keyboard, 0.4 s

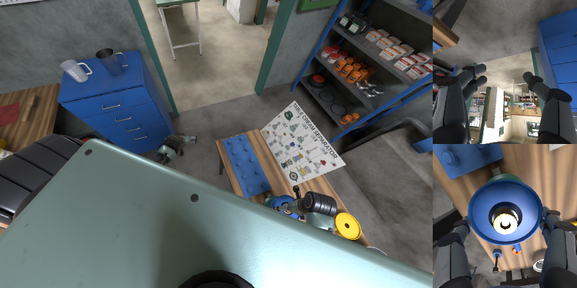R 338 747 36, 0 100 -1, 100 0 5, 115, tips 0 -66 148, 12 66 148, -12 66 148. L -176 767 433, 7 80 60, -99 0 12, 63, tips 0 41 146, 12 -39 147, -12 -39 147. Base. Camera 904, 0 89 45, 100 0 0

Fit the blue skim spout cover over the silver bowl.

R> f2 z6 thumb 0 -11 -1 index 0 7 -1 middle 0 7 -1
